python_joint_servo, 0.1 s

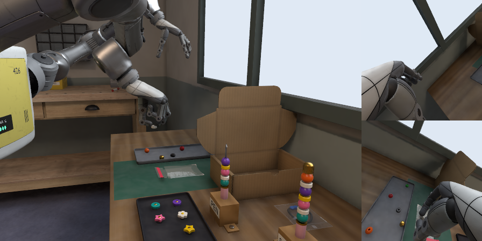R joints 110 32 -85 112 -110 77 -70, 493 91 125, 0 13 -99, 100 0 1, 1, tips 18 38 123, 19 63 124, 7 48 69, -11 46 61. L joints 61 100 -26 115 94 -83 38, 548 460 338, 0 0 -100, -100 0 0, 104, tips 9 10 133, 25 -112 135, 6 -113 135, -11 -113 131. Torso joints 578. Camera 559 -677 323, 2 97 -23, 100 -2 0
right.servo_j([1.921, 0.566, -1.484, 1.952, -1.917, 1.349, -1.218])
right.gripper.move(0.001)
right.move_thumb(0.018, 0.038, 0.123)
right.move_index(0.019, 0.063, 0.124)
right.move_middle(0.007, 0.048, 0.069)
right.move_ring(-0.011, 0.046, 0.061)
left.servo_j([1.063, 1.737, -0.462, 2.003, 1.644, -1.454, 0.660])
left.gripper.move(0.104)
left.move_thumb(0.009, 0.010, 0.133)
left.move_index(0.025, -0.112, 0.135)
left.move_middle(0.006, -0.113, 0.135)
left.move_ring(-0.011, -0.113, 0.131)
torso.move(0.578)

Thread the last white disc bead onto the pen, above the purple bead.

right.servo_j([1.910, 0.730, -1.478, 2.026, -1.886, 1.323, -1.308])
right.gripper.move(0.000)
right.move_thumb(0.019, 0.047, 0.120)
right.move_index(0.021, 0.054, 0.120)
right.move_middle(0.007, 0.048, 0.068)
right.move_ring(-0.011, 0.045, 0.062)
left.servo_j([1.063, 1.737, -0.462, 2.002, 1.643, -1.455, 0.659])
